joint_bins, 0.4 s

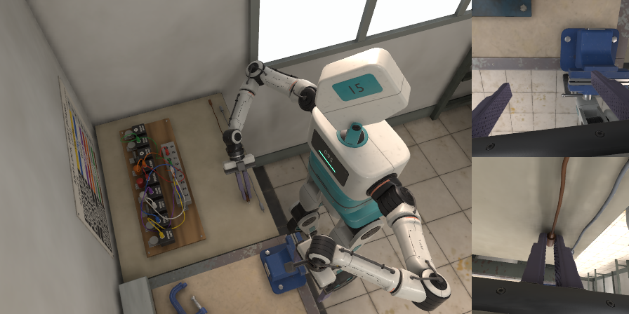R joints 38 71 -64 116 103 -43 123, 376 -161 17, 11 70 -71, -99 16 0, 13. L joints 125 61 -101 108 112 -103 48, 399 300 281, 0 0 -100, 0 -100 0, 128. Torso joints 396. Base. Camera 742 540 1576, -22 -48 -85, -89 45 -2

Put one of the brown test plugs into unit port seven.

146 140 139 147 127 105 142 0 128 128 128 128 128 128 128 255 128 128 128 128
